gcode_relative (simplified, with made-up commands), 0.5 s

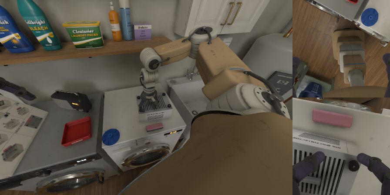R 334 -341 180, -1 0 -100, 39 92 0, 50, tips 0 -34 146, 0 33 147. L 398 95 486, 0 0 -100, 0 -100 0, 126, tips 0 75 146, 0 -74 147. Base. Head -45 44. Camera 74 -60 647, 51 -51 -70, -71 -71 0

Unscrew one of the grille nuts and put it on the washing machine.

T1 G91 G1 X41.2 Y6.9 Z-9.1 A-0.2 B-0.2 C-54.9 S50.3
